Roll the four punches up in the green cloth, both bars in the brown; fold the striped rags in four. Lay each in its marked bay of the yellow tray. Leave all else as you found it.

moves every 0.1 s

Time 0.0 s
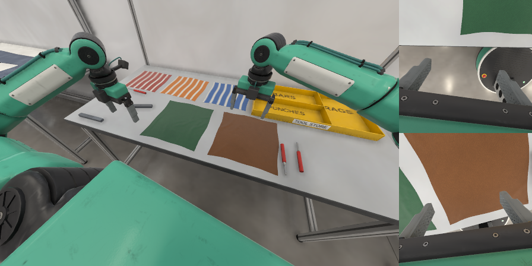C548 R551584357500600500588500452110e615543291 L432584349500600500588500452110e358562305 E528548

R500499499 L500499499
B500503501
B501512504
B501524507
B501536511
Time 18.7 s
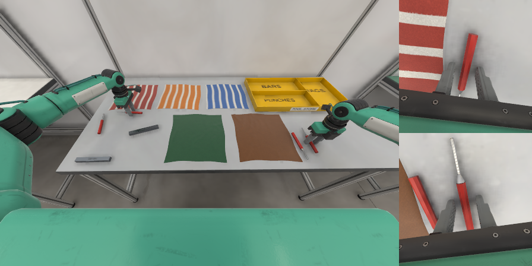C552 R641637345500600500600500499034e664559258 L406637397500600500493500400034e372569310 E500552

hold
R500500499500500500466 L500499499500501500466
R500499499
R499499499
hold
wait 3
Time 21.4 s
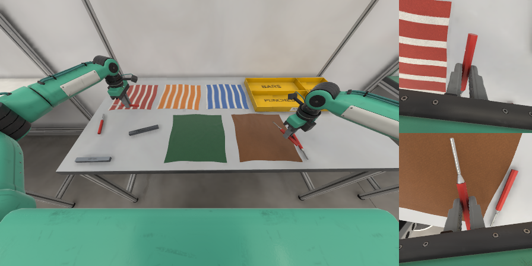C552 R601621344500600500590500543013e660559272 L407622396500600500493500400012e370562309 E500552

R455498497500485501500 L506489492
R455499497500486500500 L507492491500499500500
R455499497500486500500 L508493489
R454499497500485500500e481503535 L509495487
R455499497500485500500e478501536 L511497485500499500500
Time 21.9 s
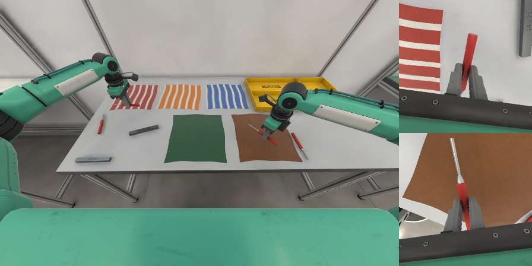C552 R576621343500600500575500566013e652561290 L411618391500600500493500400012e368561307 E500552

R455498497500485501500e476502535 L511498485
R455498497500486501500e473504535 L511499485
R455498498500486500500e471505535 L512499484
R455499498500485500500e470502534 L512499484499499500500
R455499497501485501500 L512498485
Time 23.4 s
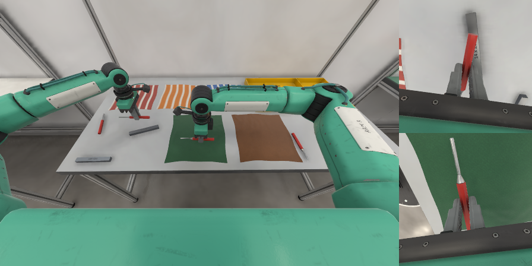C552 R505623340500600500503500600013e597565333 L429618368500600500497500400012e363561301 E500552

R494521499 L508498491500499500500
R499521499 L507498492
R500518499 L506499492
R500512499 L505499494
R501509499 L504498495
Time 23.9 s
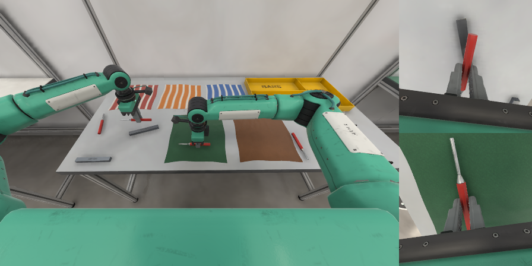C552 R502633340500600500502500600013e594571333 L432618364501600500498500400012e363561300 E500552

R501507499 L504498496
R501505499 L503498496
R501503499
hold
hold
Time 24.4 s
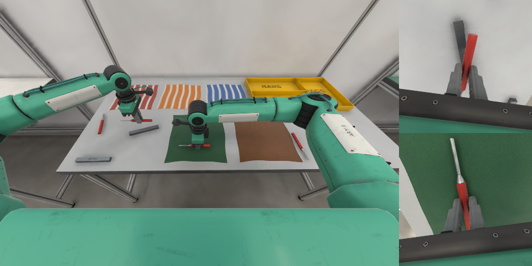C552 R503636340500600500502500600013e594573333 L433618363501600500498500400012e363561300 E500552

hold
hold
hold
R503498499 L502498499
L503498499
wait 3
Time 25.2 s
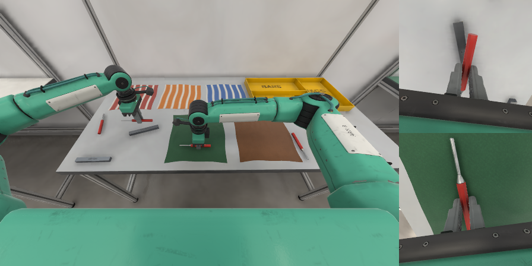C552 R503636340500600500502500600013e595573333 L433618363501600500498500400012e363561301 E500552

R500499499500500500510
hold
R501499499501500500506
hold
hold
hold
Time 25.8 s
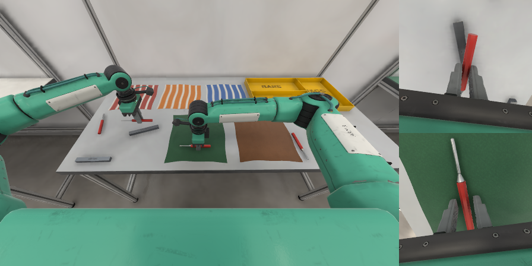C552 R503636340500600500502500600026e595573333 L433618363501600500498500400012e363561301 E500552

R501494499
R501488499
R502480499
R503475499
R508474499500501500500
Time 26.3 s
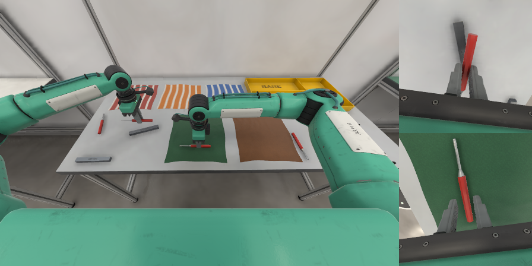C552 R503630340500600500502500600026e596569333 L433618363501600500498500400012e363561301 E500552

R516476499500504500500
R527482500500509500500e526489492
R536490501499514500500e532492488
R543495501499516500500
R545498501500516500500
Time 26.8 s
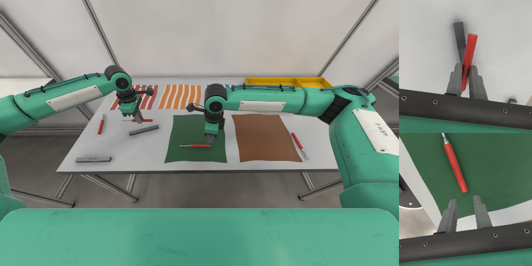C552 R519620341500600500521500598026e611564328 L433618363501600500498500400012e363561301 E500552

R546499500500516500500
R546500500500516500500
R546500501500516500500
R546499501500516499500e536495472 L501499499
R546499501500516499500 L506499498
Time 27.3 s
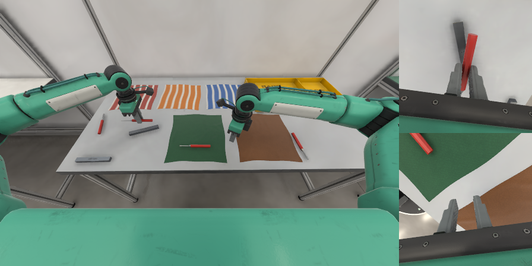C552 R544620342500600500550500587026e632563313 L433618363501600500498500400012e363561301 E500552

R545499501500516500500 L513499496
R545500500500516500500 L521499495
R546500500500516500500 L528500494
R546500501500516500500 L535500492
R546499501499517499500e521495468 L541500490e522502523
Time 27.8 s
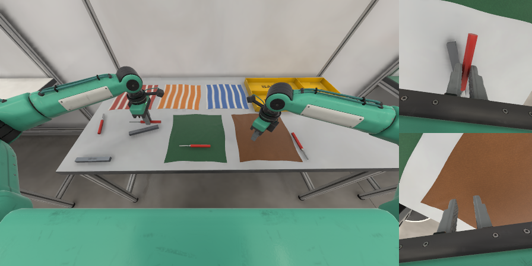C552 R569620342499600500574500567026e649562294 L446618360500600500498500400012e368563307 E500552

R545499501499516499500e519494469 L544501489e526500525
R545499501500516500500e517495469 L546501489500500500500
R545500500500516500500 L546501489
R545499501500516500500 L546500489
R545499501500516499500 L546500489
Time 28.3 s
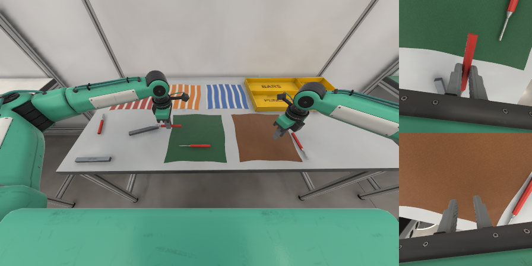C552 R595620343499600500591501541026e658559276 L471619355500600500498500400012e383564321 E500552

R545499501500516499500 L545501489
R544499501501516500500 L545501489
R542499501501516500500 L544501490e539501519
R537501500500514499500 L538502491
R530503500500512499500 L531505492
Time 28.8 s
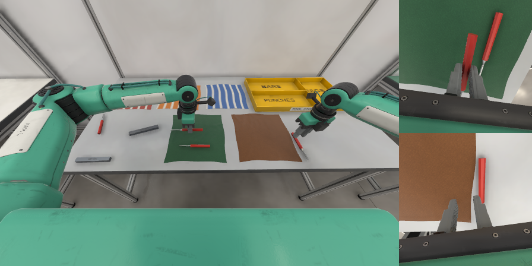C552 R616621344499600500599501514026e662558262 L493620350500600500498500400012e403565331 E500552

R520507500500509500500 L521509494
R512510500500505500500 L512511496
R506513499 L506514497
R503514499 L504516498
R501513499 L501514499
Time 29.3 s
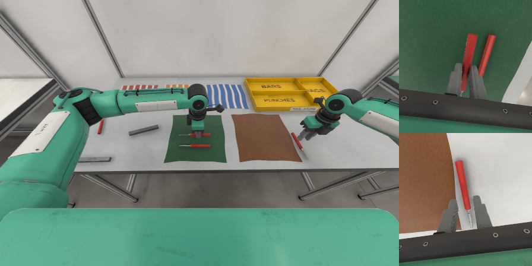C552 R626628344500600500600500503026e663559260 L502628348500600500498500400012e410570333 E500552

R499509499 L499510499
R499504499 L499505500
L499501499
R499499499
hold
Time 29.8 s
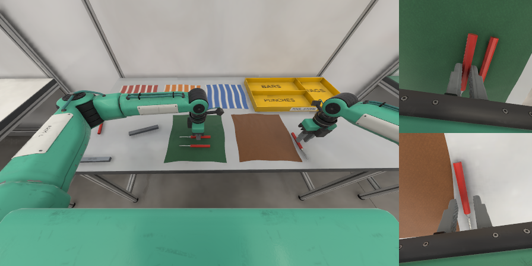C552 R626631344500600500600500503026e663560260 L503631348500600500498500400012e410572333 E500552

hold
hold
R498498499 L498499500
R497498499 L497499500
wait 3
R500501500 L499502496500501500500
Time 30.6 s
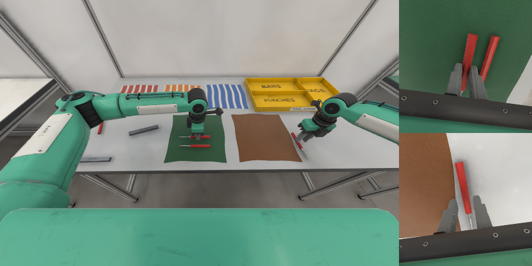C552 R625631344500600500600500503026e663560261 L502631348500600500498500400012e409572332 E500552

R500504500 L499505493
R499506499 L499506494500502500500
R499506499 L499505495
R499505500 L499505497
R499505500 L499505498
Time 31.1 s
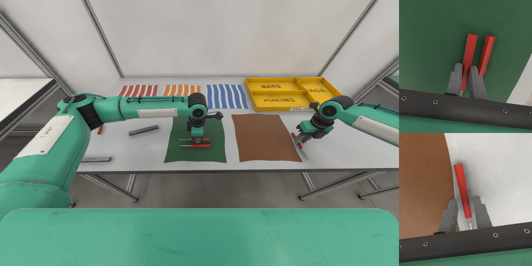C552 R625634344500600500600500503026e663560261 L502634346500600500496500400012e409574332 E500552

R500505499 L499504498
R500505499 L499504499
hold
L500500499
hold
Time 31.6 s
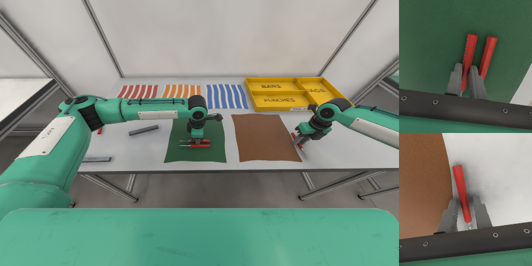C552 R625636344500600500600500503026e663561262 L502636345500600500496500400012e409575332 E500552

hold
R499499499500500500474 L499499499500500500510
L499499499500500500507
hold
hold
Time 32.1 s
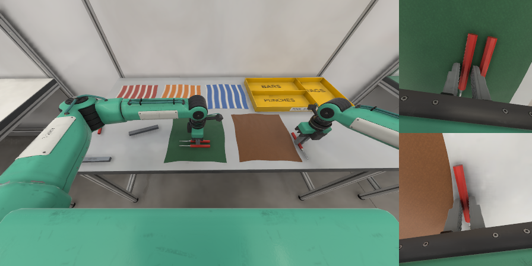C552 R625636344500600500600500503013e663561262 L502636345500600500496500400019e409575332 E500552

hold
hold
L499494499
R499498499 L499487499
R499493499 L499479499e501486503
R499486499e500495502 L497474499
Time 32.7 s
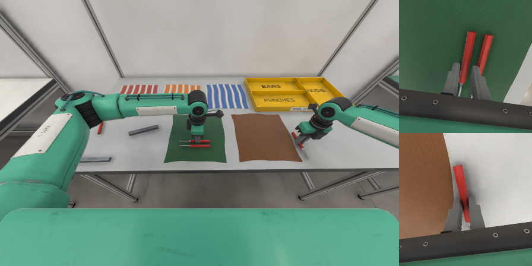C552 R625635344500600500600500503013e662561261 L502630345500600500496500400019e409572332 E500552

R499479499 L491472500500498500500
R497473499 L484474502500495500500
R490472499500498500500 L474482504500490500500
R483474499500495499500 L465490506500485500503
R471482499500491499500 L458496507500482500500
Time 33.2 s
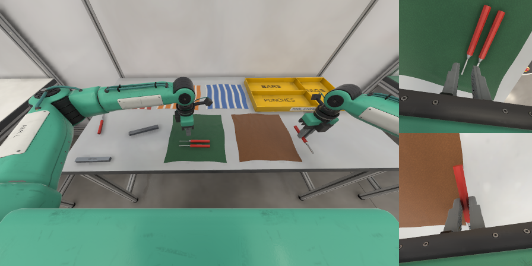C552 R620622344500600500600500509013e663558262 L489620348500600500514500401022e399566329 E500552

R462490498500487500500 L456499508500482500503
R456495499500484500500 L455499508500482500500
R454498499500484500500 L455499508500482500500e466496479
R453499498500484500500e489500531 L456499508500483500500
R453499498500484501500e488500531 L456499508500483500500
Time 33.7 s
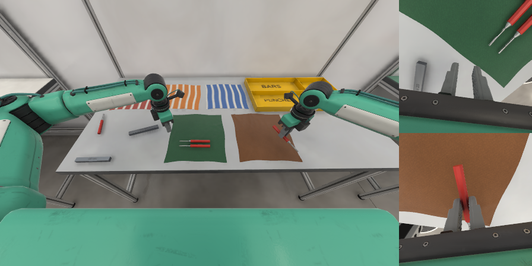C552 R596620344500600500593500538013e659559275 L465620353500600500547500411023e380565318 E500552

R453498499500485501500 L455500507500482500503
R453498498500485500500 L455500507500482500500
R453498499500484500500 L456499508500482500500
R453499499500484500500 L456499508500482500500
R454499498500484500500 L456499508500483501500
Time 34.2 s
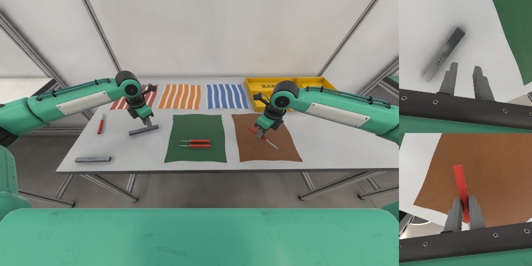C552 R570620344500600500577500563013e649561293 L441620358500600500574500433026e365564304 E500552

R454499498500484501500 L456499507500483501503e482494479
R454499498500484501500e471500535 L456499507500482500500
R454499498500485500500 L456499507500482500500
R454498499501485500500 L456499508500483500500
R454499499501484501500 L456499508500483500500
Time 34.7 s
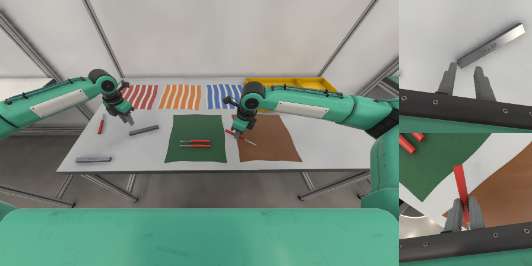C552 R544621344500600500555500584013e634563312 L416621363501600499592499461029e357562292 E500552

R454499498500484501500 L457499507501482500500
R454499498500485500500 L457499507501482501504
R454498499500485500500e459500527 L456498508500482501500
R454499499500484500500e460500524 L457498508500482500500
R455499498501484501500e458501521 L457499507500482500500
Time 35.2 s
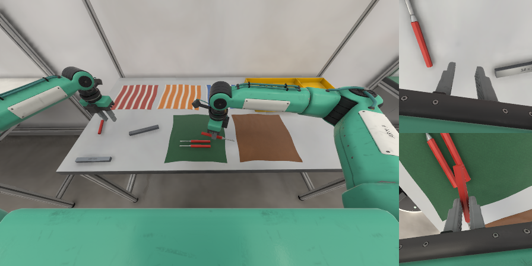C552 R521621344501600499530500595013e612564327 L395621367500600500600500492033e352562283 E500552

R456499498501484501500e459501518 L457499507500483500500
R460499499500486500500e462502515 L460499507500484500500
R465502498500488500500e465502512 L465500506501484501503
R475506498500490501500 L474504504501487501500
R485508499501494501500 L483507502500492501500
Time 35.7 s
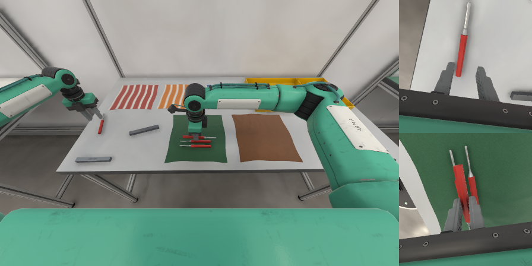C552 R500623343500600500504500600013e593565335 L373622372500600500597500523036e351561280 E500552

R493512499501497501500 L490511501500496501500
R496514499500499500500 L495514501
R498513499 L498513500
R500510499 L500509499
R501505499 L501504499
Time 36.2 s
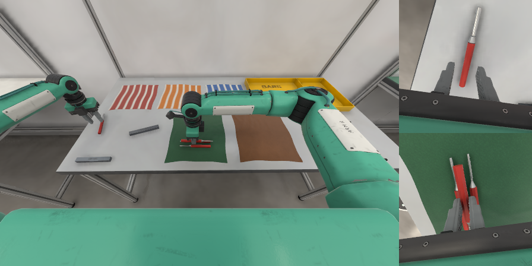C552 R498630343500600500502500600013e590569335 L371629372500600500597500525036e351563280 E500552

hold
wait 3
R502499499 L502498499
R503499499
L502498499
hold
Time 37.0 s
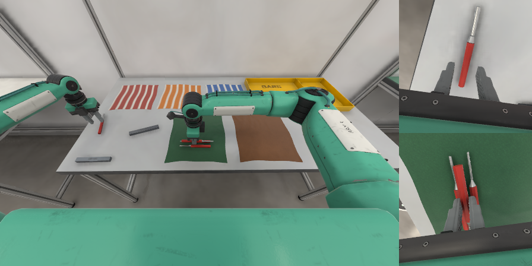C552 R498630343500600500502500600013e590569335 L371629372500600500597500525036e351564281 E500552

hold
R501501499 L501504499500500500497
R501503500 L501509500
R501504500 L501511500
R500504500 L502511500500500500497
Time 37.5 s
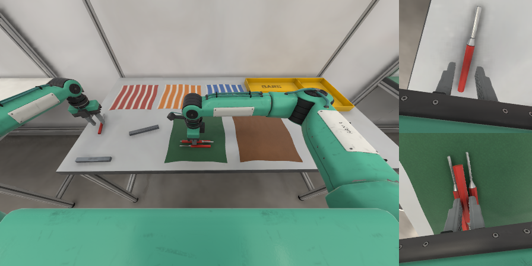C552 R498632344500600500503500600013e590570335 L371634372500600500597500525030e351565281 E500552

R500504500 L502511500
R501503500 L501509500
R501502499 L501504500
hold
L501499499
hold
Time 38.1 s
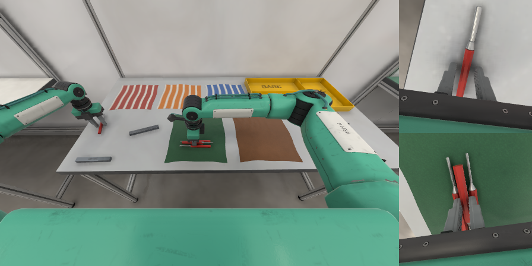C552 R498633344500600500503500600013e590571335 L372637373500600500597500525030e352566282 E500552

R501498499500499500510 L501499499500500500470
R501499499500499501506
L501498499
hold
hold
hold
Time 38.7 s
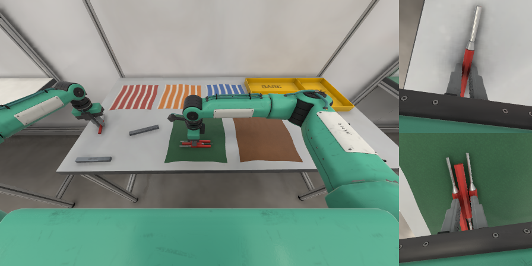C552 R498633344500600500502500600019e590571334 L372637373500600500597500525012e352566282 E500552

R501493499 L501492499
R501488499 L501486499
R503483498 L501478499e500491502
R507481496500500500503 L503472498
R514482492 L508470498500502500500
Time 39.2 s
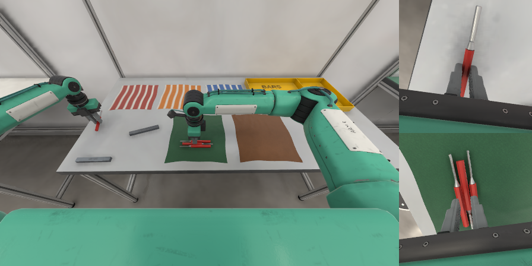C552 R500627343500600500502500600021e592568334 L372629373500600500597500525012e351563281 E500552

R521486488500500500505 L515473497500504500500
R530492484e527493492 L525479495500510500500
R537497480500500500505 L533488493500515500500
R539499479 L539494492500517500500
R538499479500499499504 L543497492500518500500e505499510
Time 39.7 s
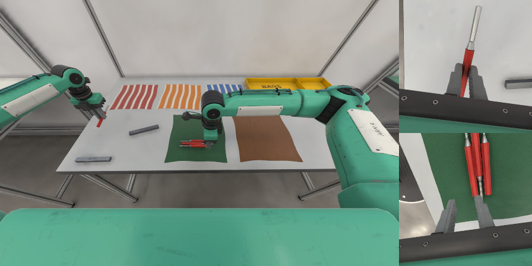C552 R516623334499600500502500600031e609565329 L386620370500600500600500504012e351562282 E500552

R536500480 L544499492500518500500e506498512
R532501482 L543499492500518500500
R523506486 L543499491500518500500
R514509490 L543498491500517500500
R506510494 L543499492500517500500
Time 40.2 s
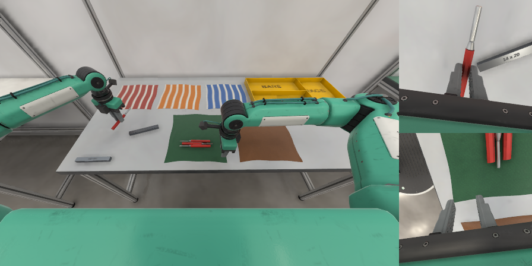C552 R530625326500600500501500600035e622566321 L409620366500600500595500470012e355562289 E500552

R502509497 L543499492500518500500
R501505498 L543499492500518500500
L543498491500518500500e515501521
L543498491500518499500e517500522
L543498492500518499500e518500523
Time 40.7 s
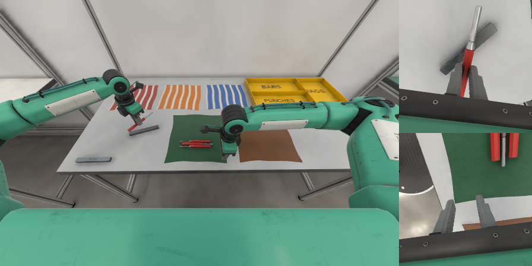C552 R530629325500600500501500600035e622568321 L433621361500600500579500439012e362564300 E500552

L543500491500518500500
L543499491500517500500
L543498491500517500500
L543498491500518500500
L543498492500518500500
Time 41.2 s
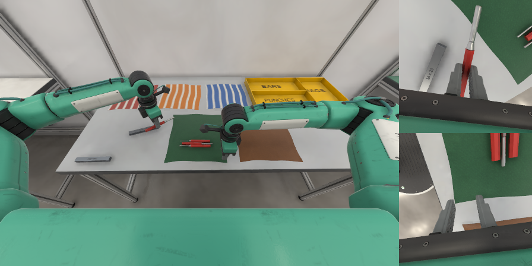C552 R530628325500600500501500600035e622567321 L456620357500600500554500416012e374564312 E500552

L543499492500518500500
L543499492500518500500e530499523
L542499491500517499500
L542498491500517499500
L542499491500518500500
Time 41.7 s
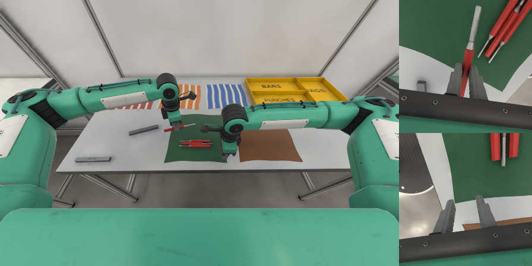C552 R530628325500600500501500600035e622567321 L477620353500600500526500404012e390565324 E500552

L542499492501518500500
L539501492501516500500
L528506494500511500500
L517511496500507499500
L507516497e508505502
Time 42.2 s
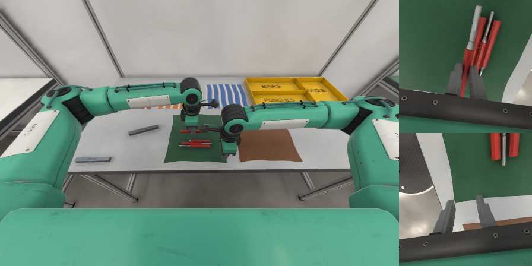C552 R530628325500600500501500600035e622567321 L497623349500600500497500400012e405568331 E500552

L501517498500501500500e503506500
L499513499
L499510499
L500508499
L500506499
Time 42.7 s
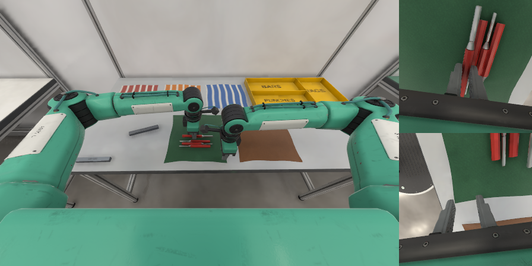C552 R530628325500600500501500600035e622567321 L498631349500600500497500400012e406571331 E500552

L500506499
L499505499
L499503499
hold
hold
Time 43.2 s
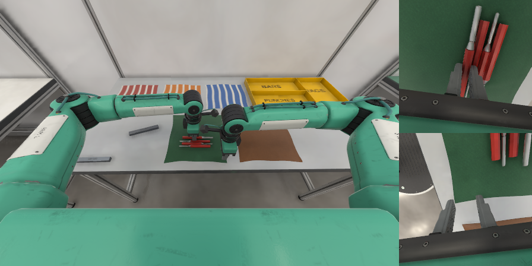C552 R530628325500600500501500600035e622567321 L498633349500600500497500400012e406572331 E500552

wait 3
R499500500 L499499499
hold
R499499499
hold
hold
L500499499500500500510
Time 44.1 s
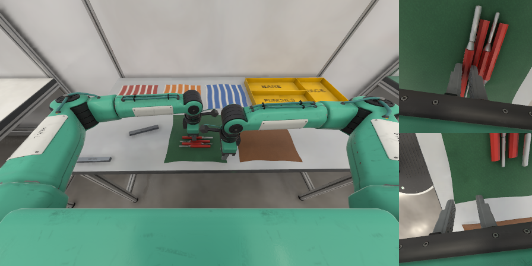C552 R530628325500600500501500600035e622567321 L498634349500600500497500400013e406572331 E500552

L500499499500500500506
hold
hold
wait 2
R499500499 L499494499
R498501499 L499488499
